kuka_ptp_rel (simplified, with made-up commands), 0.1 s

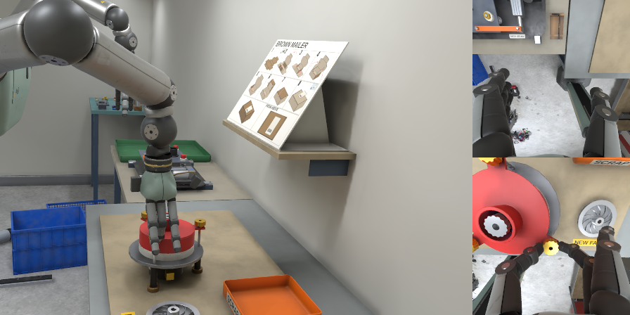R joints 113 55 -128 116 -68 3 -132, 461 -309 154, 1 -1 -100, 18 -98 1, 20, tips 0 -20 144, 23 84 143, 0 17 146, -23 84 143. L joints -8 132 7 126 -60 30 -130, 399 391 323, 0 0 -100, 0 -100 0, 126, tips 0 76 145, 23 -74 147, 0 -74 147, -23 -74 147. Torso joints 836. Base. Camera 372 -1280 572, 25 94 -23, 97 -24 8

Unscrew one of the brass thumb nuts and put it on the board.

R: PTP_REL {A1 0.24, A2 -0.30, A3 -0.38, A4 -0.22, A5 0.22, A6 0.43, A7 -10.96}
R: GRIP(4.9)
